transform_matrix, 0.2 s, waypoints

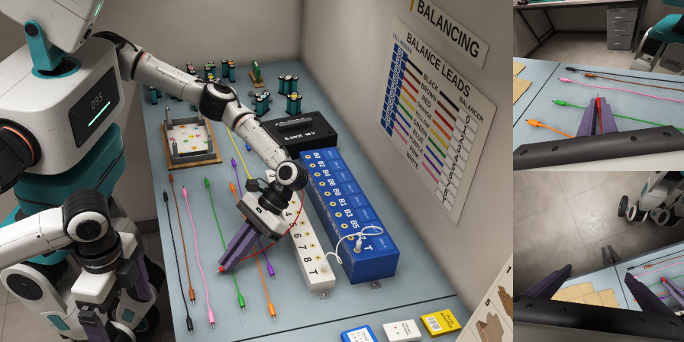R 380 -400 193, 9 0 -100, 0 100 0, 128. L 459 -83 25, -47 -54 -70, -76 65 0, 10. Base. Camera 730 -879 982, -19 75 -63, 97 25 0
right matrix: -0.996 0.003 0.091 0.380 0.003 1.000 -0.002 -0.400 -0.091 -0.002 -0.996 0.193; gripper: 0.128
left matrix: -0.458 -0.757 -0.466 0.459 -0.531 0.654 -0.539 -0.083 0.713 0.000 -0.701 0.025; gripper: 0.010
base: 0.000 0.000 0.000

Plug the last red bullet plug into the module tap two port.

left matrix: -0.459 -0.756 -0.466 0.460 -0.530 0.655 -0.539 -0.082 0.713 -0.001 -0.701 0.047; gripper: 0.000
